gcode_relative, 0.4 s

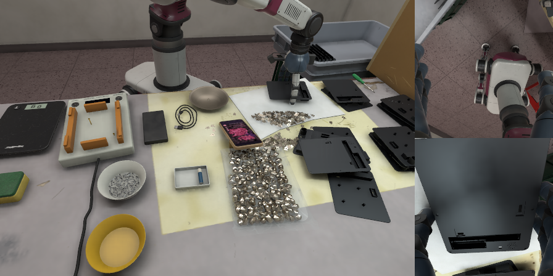R 640 -20 21, 7 4 -100, -51 86 0, 118, tips 0 -68 146, 23 67 147, 0 67 147, -23 67 147. L 500 209 324, 0 0 -100, 0 -100 0, 126, tips 0 76 145, 23 -74 147, 0 -74 147, -23 -74 147. Camera 787 -799 489, -38 59 -72, 82 57 4

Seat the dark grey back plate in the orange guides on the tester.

T1 G91 G1 X0.0 Y0.0 Z0.0 A0.0 B0.0 C0.0 S114.7
